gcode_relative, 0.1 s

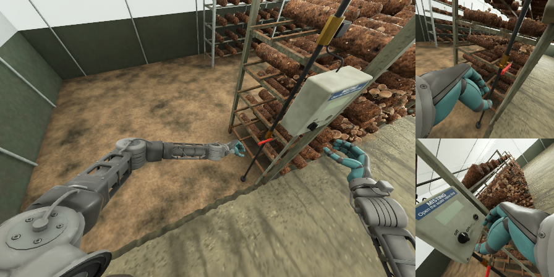R 734 -148 1048, 42 89 -19, 90 -42 4, 50, tips 15 14 124, 21 79 125, 4 79 125, -12 80 122. L 668 143 785, 31 -64 -70, -91 -41 -4, 20, tips 15 -27 124, 21 -61 126, 4 -63 125, -12 -63 122. Base. Camera 218 45 1487, 46 37 -81, 62 -78 0

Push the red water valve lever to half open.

T1 G91 G1 X3.1 Y4.5 Z-0.2 A2.3 B-0.7 C-0.4 S50.1
T2 G91 G1 X10.2 Y-6.2 Z-6.0 A-2.3 B-0.6 C1.4 S11.5
T2 M100 (thumb) 0.0 -1.1 0.0
T2 M100 (index) 0.0 1.7 0.1
T2 M100 (middle) 0.0 1.5 0.0
T2 M100 (ring) 0.0 1.5 0.0
